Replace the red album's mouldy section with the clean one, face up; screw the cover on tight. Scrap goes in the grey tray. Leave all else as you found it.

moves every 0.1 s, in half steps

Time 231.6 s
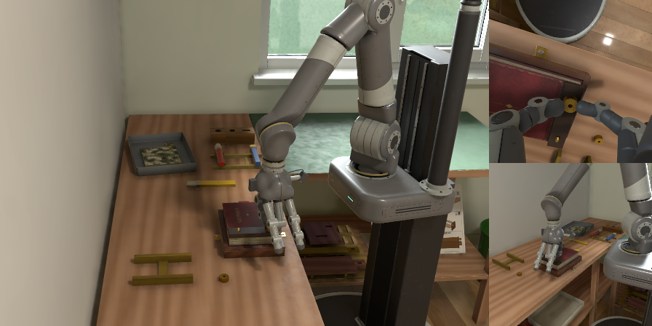C525 R524709596500600500527500404016t500479658i530627655m500518660r470627655e581568632

R499500503500596500500
R501502502498596501500
R501502502498596501500
R501502502500598500500
R501502502499600498500
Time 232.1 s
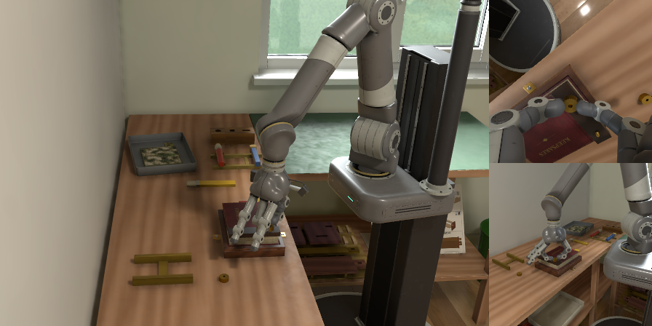C525 R524709596500600500438500422015t500480658i530627655m500519660r470627655e582568631

R501502502499598498500
R501502502500596500500
R501502502500598500500
R501502502500600500500
R501502502500600500500e509502488
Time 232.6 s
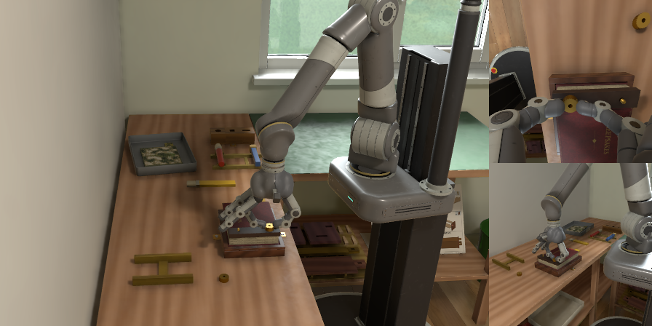C525 R524709596500600500400500506015t500479658i530627655m500518660r470627655e583569629

R501502502500600500500
R501502502500600500500
R501502502500600500500
R503502501500600500500
R501502502500602500500
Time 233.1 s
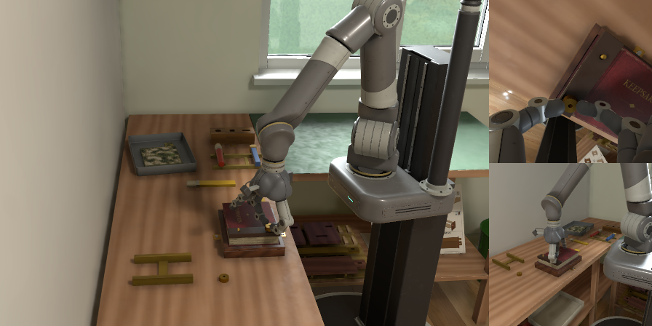C525 R524710596500600500449500586015t500480658i530627655m500518660r470627655e585569627

R503502501500600500500
R502502499500600500500
R502502499499600498500e511504479
R502502499500600500500
R502502499500600500500
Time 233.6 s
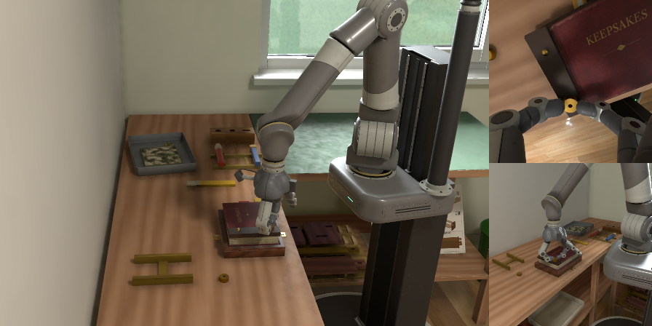C525 R524710596500600500543500590015t500480658i530627655m500518660r470627655e587570623

R502502499500582500500
R502502499500540500500
hold
hold
R500502500500496500500t500514492m500476486
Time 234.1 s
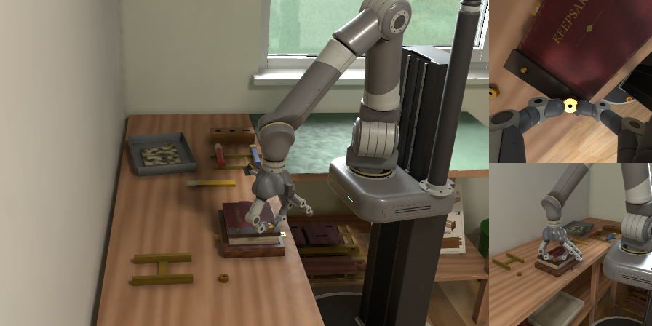C525 R524710596499600500574501568015t500479658i530627655m500518660r470627655e589570621

R500502500500492500500t500506497m500490495
R502502499500492500500t500499500m500500501
R500502500500490500500t500498500m500502500
R500502500502482499500t500496500m500503500
R500502500502470499500t500496500m500504500
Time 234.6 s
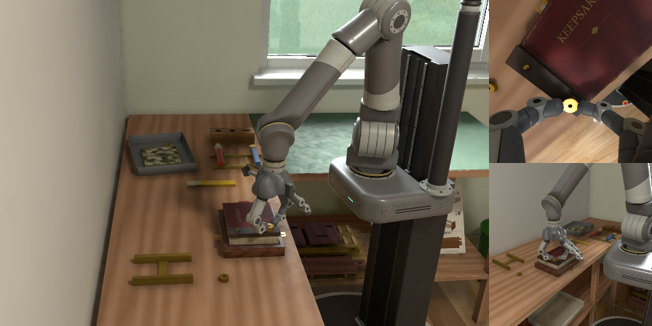C525 R524710596500600500567500574020t500477658i530627655m500521660r470627655e588570621

R500502500500442500500t500491501i500499501m500508500r500499501
R501500502500414500500t500494500
R501498502500404500500t500496500m500504499
R500498500500402500500i500499501r500499501
R500500500500402500500
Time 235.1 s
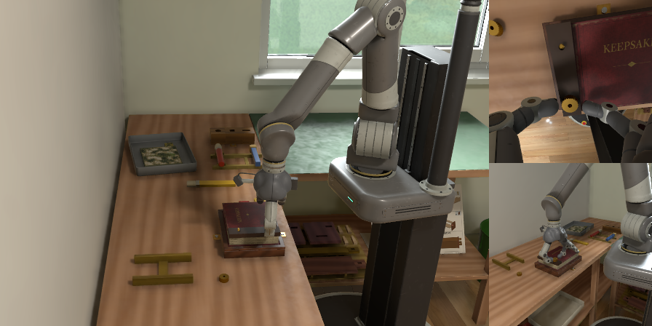C525 R524710596500600500496500600034t500471658i530626656m500528660r470626656e586569625

R500500500500404500500i500499501
R500500500500402500500
R500500500500402500500
R500500500500402500500
R500500500500402500500
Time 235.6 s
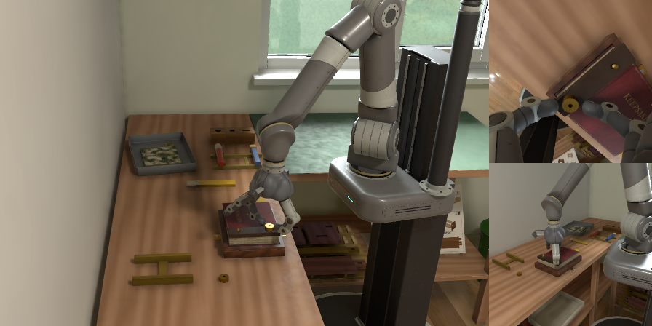C525 R524710596500600500416500554034t500470658i530625657m500528660r470625657e584569628

R500500500502404499500
R500500500502404499500
R500500500500402500500
R498500501500402500500
R498500501500404500500
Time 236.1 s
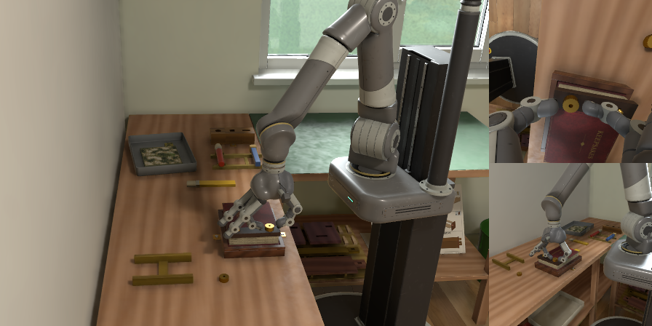C525 R524710596500600500407500463034t500470658i530625657m500528660r470625657e582569630

R500500500500404500500
R501500502500402500500
R501498502500402500500
R500500500502404499500
R500500500502402499500
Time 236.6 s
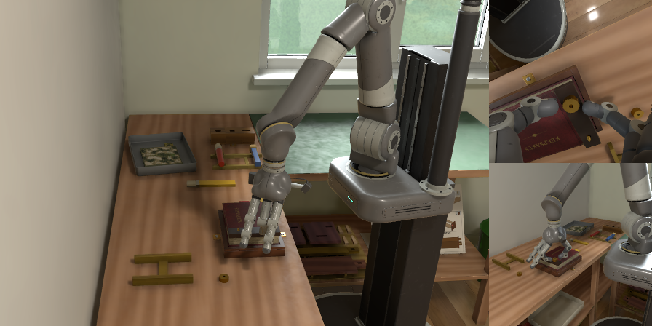C525 R524710596500600500475500403034t500470658i530625657m500528660r470625657e581569632

R499500498500402500500
R500500500500402500500
R500500500500402500500
R500500500500404500500
R498500501500404500500e502500499
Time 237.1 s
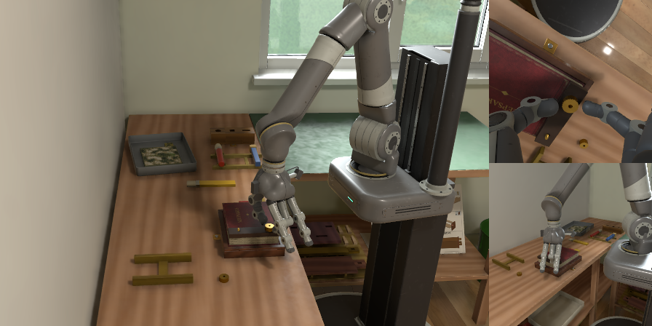C525 R524710596500600500565500424034t500470658i530625657m500528660r470625657e580568634

R500500500500402500500
R502500499500402500500
R498500501500410500500
R498500501500444500500
hold
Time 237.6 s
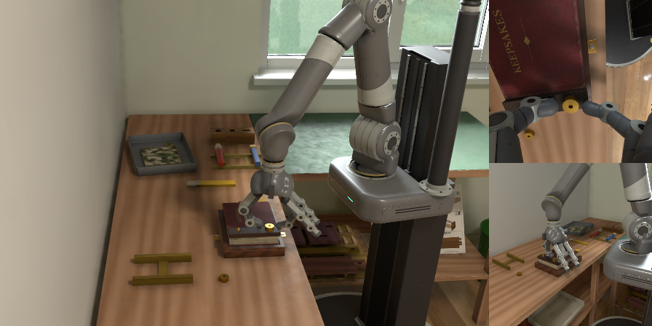C525 R524710596500600500600500495034t500470658i530625657m500528660r470625657e580569634

hold
hold
Rt500505500m500495500
hold
hold
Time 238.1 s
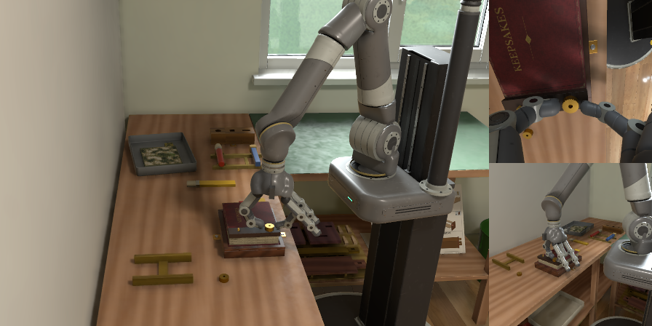C525 R524710596500600500600500495027t500474658i530625657m500524660r470625657e580569634

Rt500503500m500495500
Rt500503500m500496500
Rm500496500
Rt500503500m500501500
Rt500504500m500501500
Rt500499500m500499500
Rt500505497i500496503m500488495r500496503
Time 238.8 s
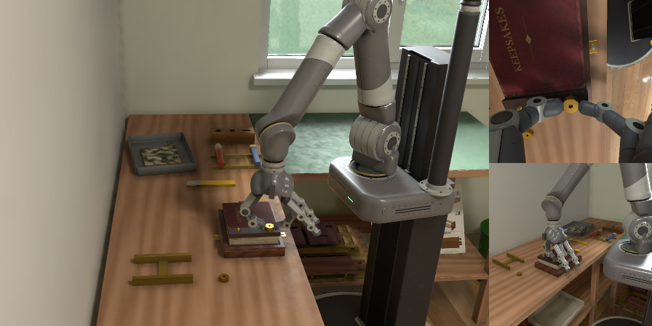C525 R524710596500600500600500495020t500478658i530625657m500522660r470625657e580569634

Rt500512492i500493506m500477487r500493506
Rt500518489i500493506m500471481r500493506
Rt500517490i500492506m500473483r500492506
Rt500518490i500492506m500472483r500492506
Ri500492506r500492506
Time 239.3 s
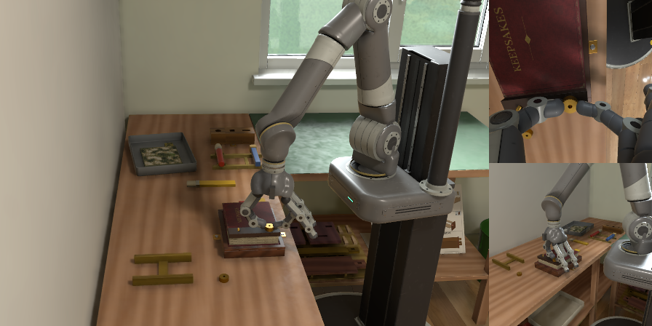C525 R524710596500600500600500495016t500479657i530614665m500518659r470615665e580569634

Ri500492505r500492505
Ri500492505m500471482r500492505
Ri500516488r500515488
R500500500i500516488r500516488
Ri500516487r500516487
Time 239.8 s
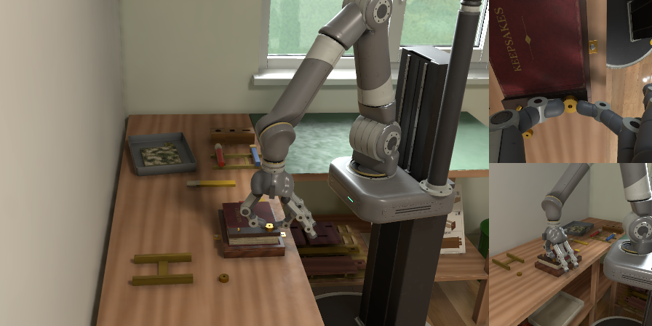C525 R524710596500600500600500495016t500479658i530619662m500518660r470619662e580569634

Ri500507494r500507494
hold
hold
hold
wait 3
R500500500500540500500
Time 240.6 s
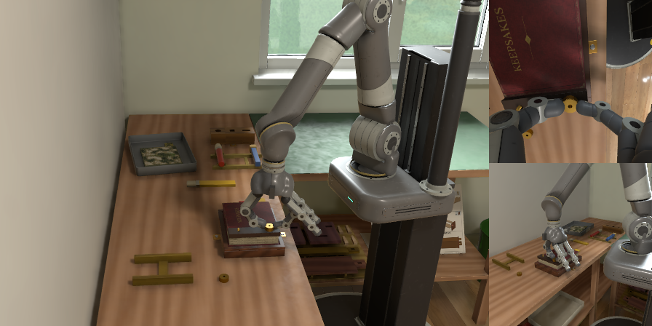C525 R524710596500600500600500495016t500479658i530626655m500518660r470626656e580569634

R500500500500582500500
R500500500500596500500
R500500500500596500500
R498500501500596500500
R498500501500596500500
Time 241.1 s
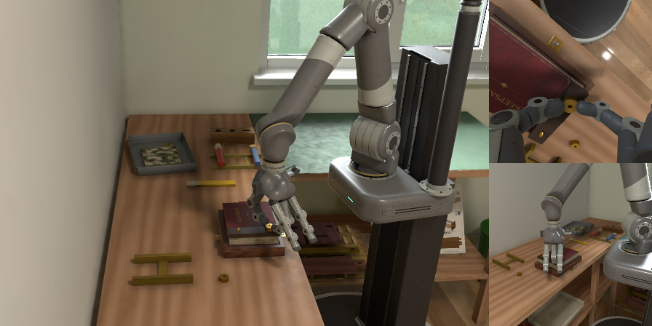C525 R524710596500600500560500420016t500479658i530626655m500518660r470626656e580569633

R499500503500598500500
R499500503500600500500
R501500502500598500500
R501500502500596500500
R501500502500596500500
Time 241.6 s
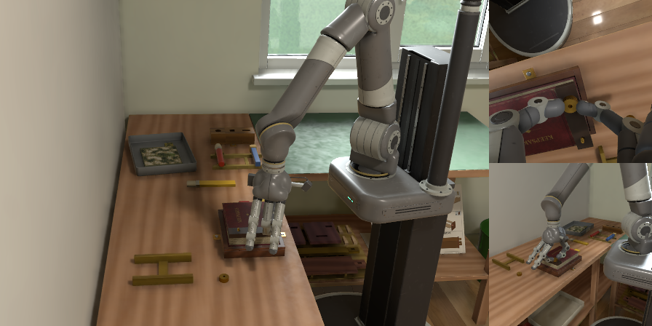C525 R524710596500600500470500405016t500479658i530626655m500518660r470626656e581569632

R499500503500596500500e505500490
R499500503500596500500
R501500502500596500500
R501500502500596500500
R501500502500598500500
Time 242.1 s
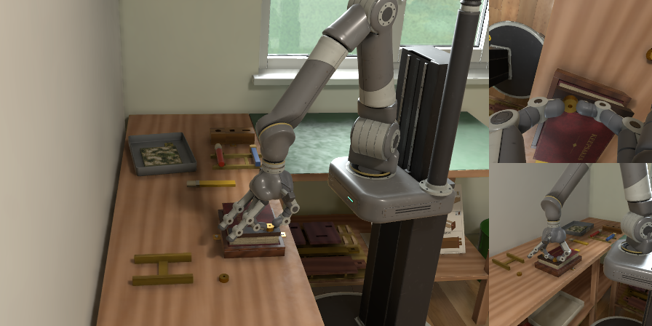C525 R524710596500600500405500467016t500479658i530626655m500518660r470626656e582569630

R501500502500600500500
R501500502498602501500
R501500502500600500500
R502500499500600500500
R502500499500602500500e511500487
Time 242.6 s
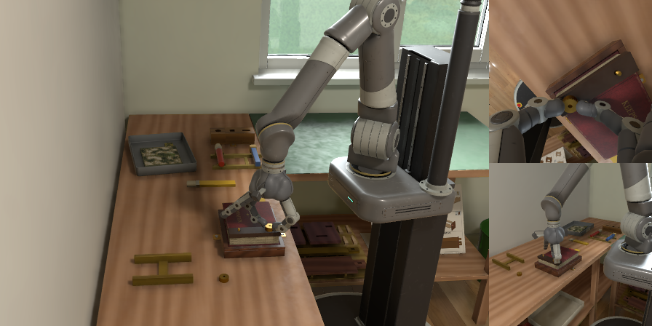C525 R524710596500600500420500560016t500479658i530626655m500518660r470626656e584569628

R502500499500602500500
R502500499500600500500
R500500500498600501500
R500500500500602500500
R500500500500602500500
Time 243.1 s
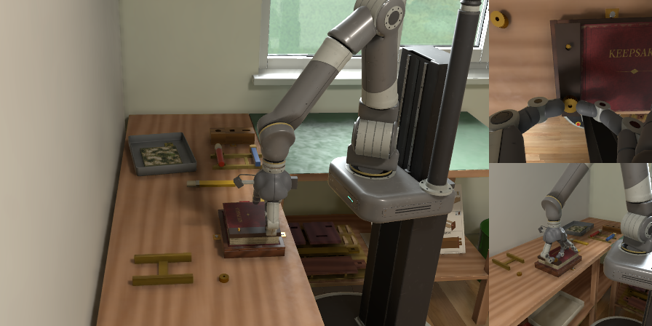C525 R524710596500600500506500600016t500479658i530626655m500518660r470626656e586569625

R500500500500600500500
R500500500500602500500e513504478
R500500500500582500500
R500500500500542500500
hold
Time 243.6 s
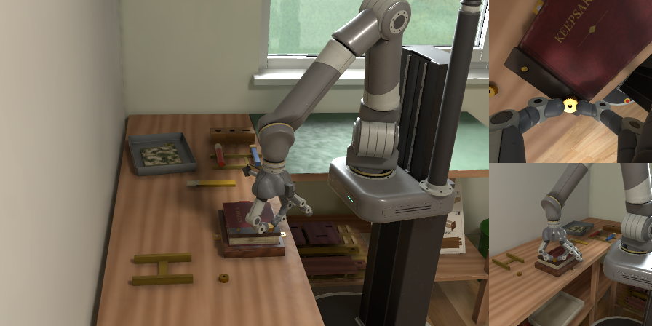C525 R524710596500600500573500569016t500479658i530626655m500519660r470626656e588570621

hold
R501500502500536500500
R501500502500570500500
R501502502500580500500
R501502502500576500500e522510463
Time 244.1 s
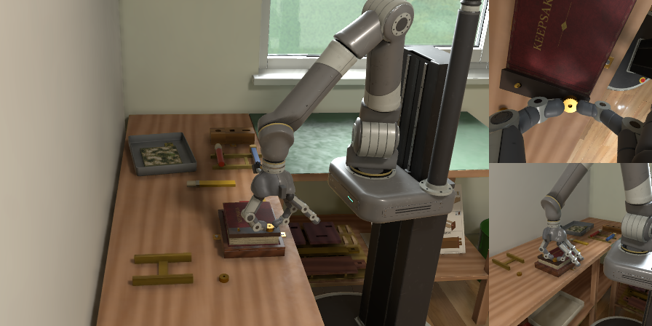C525 R524710596500600500594500534016t500479658i530626655m500519660r470626656e590571618

R501502502500546500500
R502502499500516500500
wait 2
Rt500509495m500484491
Rt500501500m500499500
Rt500498500m500501500
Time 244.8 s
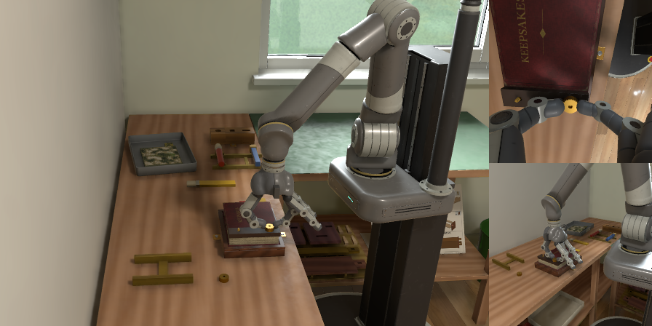C525 R524709596500600500599500514017t500479657i530626656m500519661r470626656e592572615

Rt500497500m500503500
Rt500496500m500504500
Rt500491500m500508499
Rt500490501i500499501m500508499r500499501
Rt500493500m500505499
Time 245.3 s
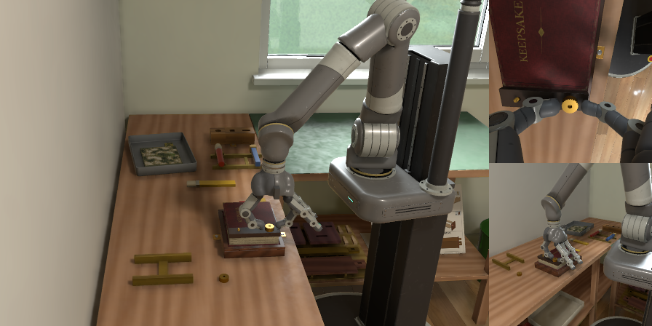C525 R524710596500600500599500514032t500471657i530626656m500527661r470626656e592572615

Rt500498501
Ri500499501
R500490500t500501500e509500499
R500472500500498500500e520496506
R496468493500474500500e514494515
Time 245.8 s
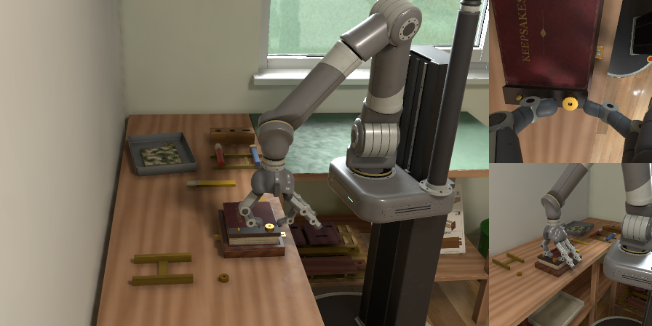C525 R524707596500600500599500515036t500469658i530625657m500529660r470625657e594571615

R486478485500434500500e491494517
R479488477500408500500
R478496476500398500500
R478500476500398500500
R478500476500400500500
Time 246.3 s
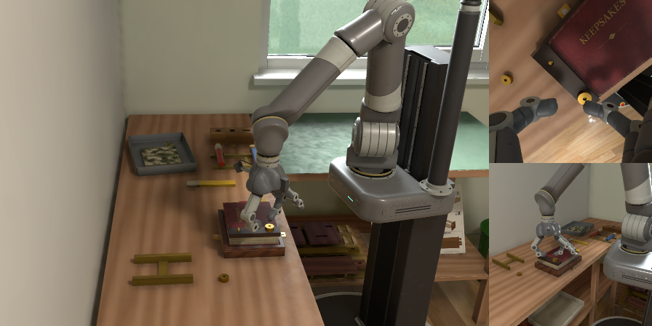C525 R519704590500600500556500583036t500469658i530625657m500529660r470625657e589571618

R481500476500400500500
R481498476498400501500
R481498476498402501500
R479500477500402500500
R478500476500402500500
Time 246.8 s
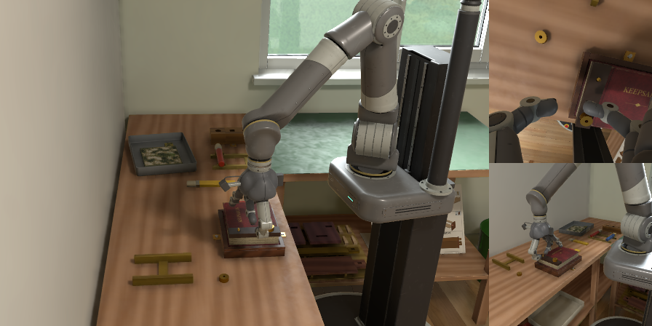C525 R513704583500600500463500593036t500469658i530625657m500529660r470625657e583572617

R479500477500402500500
R481500476500402500500
R480500475500398500500
R478500476500396500500
R479500477499398498500
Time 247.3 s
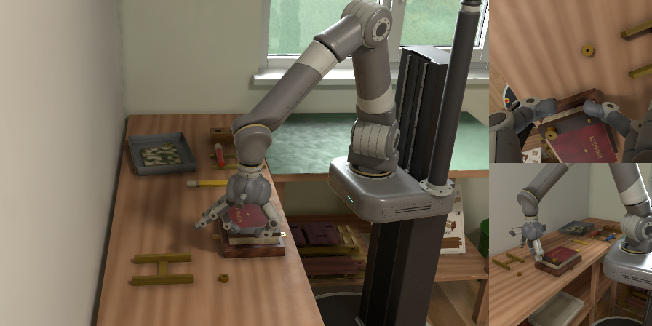C525 R508704576500600501402500521036t500469658i530625657m500529660r470625657e575574615

R479498477497398499500
R478500476498396501500e478508495
R480500475500396500500
R480500475500396500500
R478500476500396500500
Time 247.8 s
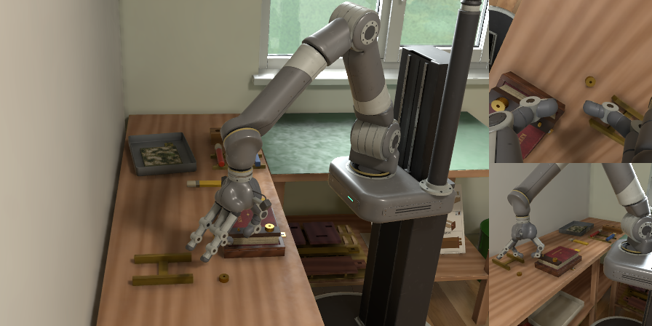C525 R502704569501600500430501428036t500469658i530625657m500529660r470625657e568577614

R478500476500396500500
R480502475498396501500
R478510476498396501500
R479520477500402500500
R484546482500426500500
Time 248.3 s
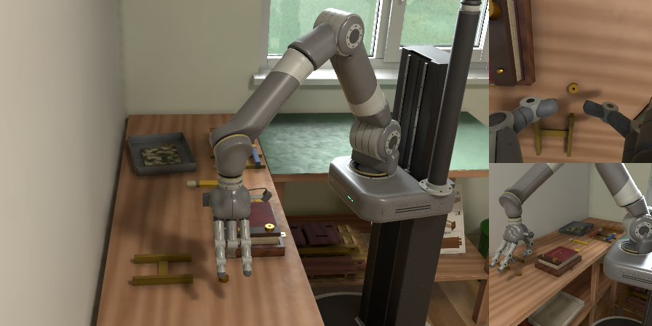C525 R496706562500600501522500403036t500469658i530625657m500529660r470625657e559581614

R491562489498452501500
R495558496498478501500
R499542498
R500522500
hold
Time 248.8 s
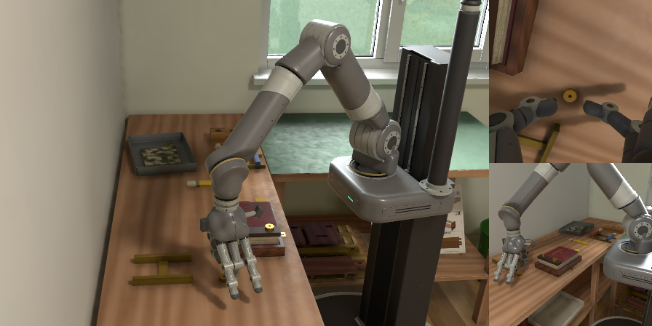C525 R495719561500600500543500410036t500469658i530625657m500529660r470625657e552587611

hold
hold
R500510500
R500518500e499508487
R498522501e497510488
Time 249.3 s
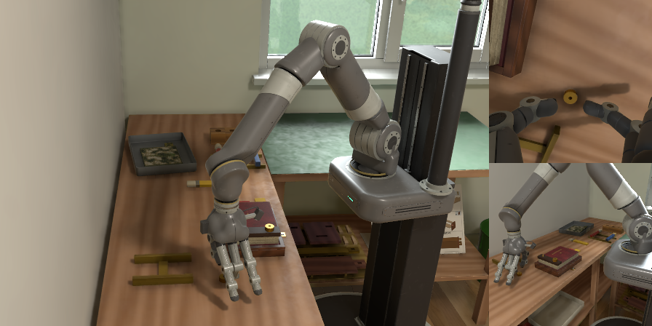C525 R495721561500600500543500410036t500469658i530625657m500529660r470625657e551587610

R500520500
R500516500
R500514500
R500516500
R500514500
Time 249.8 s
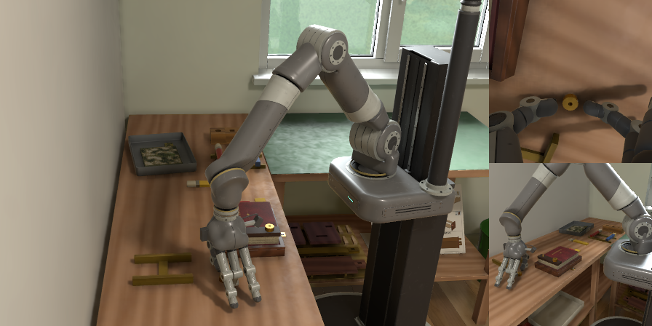C525 R495726561500600500543500410036t500469658i530625657m500529660r470625657e550590608

R500508500
hold
hold
Rt500504500m500496500
Rt500505500m500495500
Rm500495500
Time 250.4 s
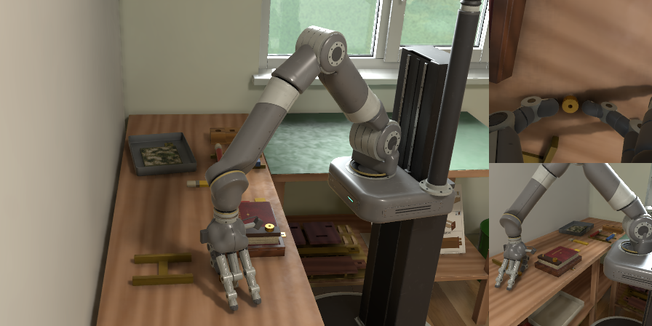C525 R495727561500600500543500410031t500472658i530625657m500526660r470625657e549590608

Rt500503500m500495500
Rt500502500m500495500
Rt500502500m500495500
Rt500503500m500495500
Rt500504500m500495500
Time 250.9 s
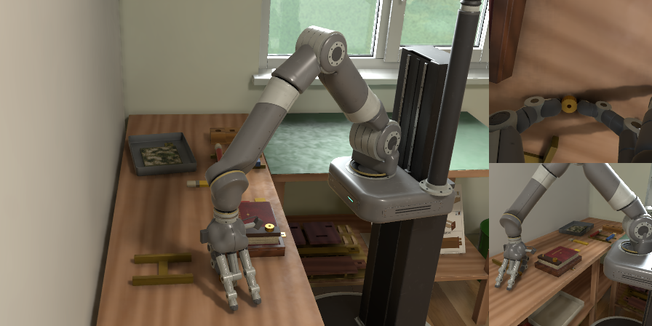C525 R495727561500600500543500410021t500475658i530625657m500519660r470625657e549590608

Rt500504500m500495500
Rt500503498i500499501m500494497r500498501
Rt500509494i500496503m500483489r500493506
Rt500516490i500492506m500474482r500493506
Rt500517490i500492506m500473482r500492506
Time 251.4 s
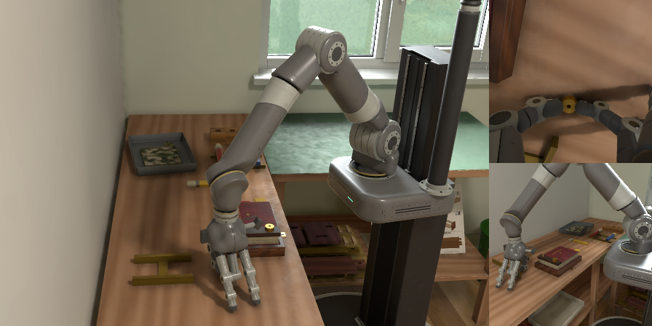C525 R495727561500600500543500410016t500477657i530619662m500517659r470619662e549590608

Rt500519490i500492506m500471481r500492506
Ri500492506r500492506
Ri500492505r500492505
Ri500492505r500492505
Ri500507495r500507494
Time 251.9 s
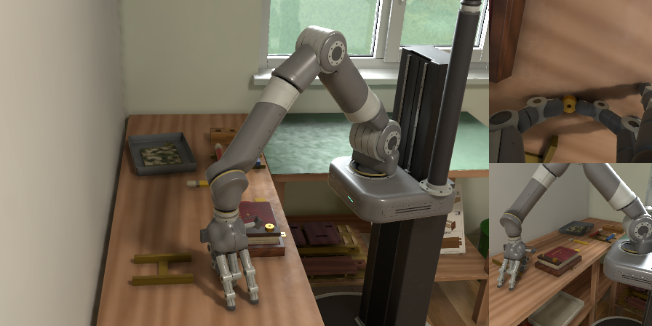C525 R495727561500600499543499410015t500478658i530610668m500517660r470610668e549590608

R499502503i500516487r500516487
Ri500516487r500516487
Ri500513488m500470480
Ri500505496r500503498
Ri500501500
